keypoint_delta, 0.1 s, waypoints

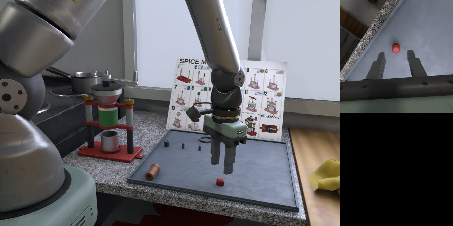R 134 349 674, 0 100 0, -46 0 89, 42. Camera 414, 0 30 95, 100 -1 0

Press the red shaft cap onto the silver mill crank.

R500499500
